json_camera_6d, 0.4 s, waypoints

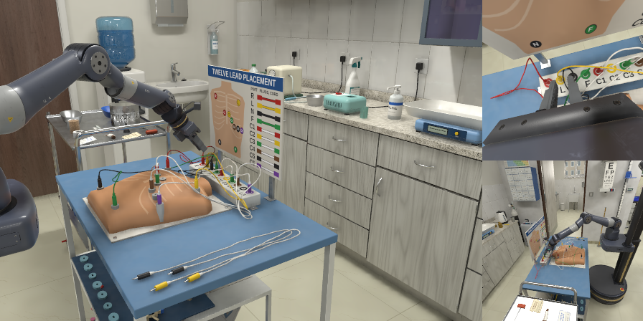R -145 -48 1499, 53 66 53, 56 21 -81, 21. Base. Camera 563, -1 -95 -32
{"arm": {"position": [-0.145, -0.048, 1.499], "rotation": [0.644, -0.719, 0.260, 0.556, 0.207, -0.805], "gripper": 0.021}, "base": [0.000, 0.000, 0.000]}

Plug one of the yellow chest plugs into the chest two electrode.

{"arm": {"position": [-0.159, -0.097, 1.361], "rotation": [0.633, -0.600, 0.489, 0.607, -0.007, -0.795], "gripper": 0.021}, "base": [0.000, 0.000, 0.000]}
